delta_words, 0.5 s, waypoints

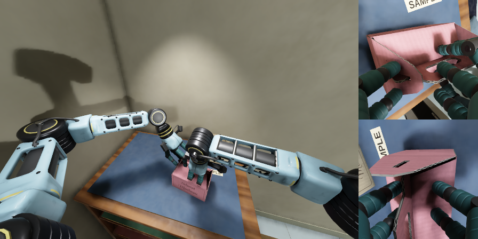R 83 450 309, 11 96 24, -45 27 -85, 32, tips 19 -25 131, 19 24 130, -19 23 130, -19 -24 131. L 13 422 347, 45 87 -21, 71 -49 -51, 41, tips 19 29 132, 19 -28 131, -19 -28 131, -19 28 131. Base. Camera 583, 0 53 85, 100 0 0

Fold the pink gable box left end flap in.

R right 33 up 67 near 3 tipnear 14 ccw 3 tipleft 6 close 8t500505500i500496501m500497500r500503500 L right 0 tipaway 0 close 1t500500500i500500500m500499500r500501500 B500500500
